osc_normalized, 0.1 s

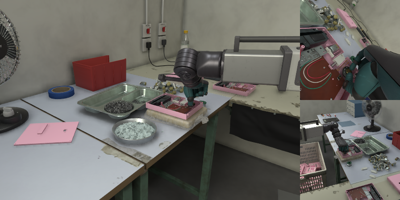R 502 -409 767, -16 -9 -98, -44 -89 15, 0, tips 17 36 104, 19 59 104, 7 32 73, -8 29 66, -17 30 59. Camera 747 348 1097, -11 -92 -37, -99 11 1

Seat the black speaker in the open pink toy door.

[-0.002, 0.006, -0.019, 0.000, 0.000, 0.000, 1.00, 0.000, 0.000, 0.000, 0.000, 0.000, 0.000, 0.000, 0.000, 0.000, 0.000, 0.000, 0.000, 0.000, 0.000, 0.000]
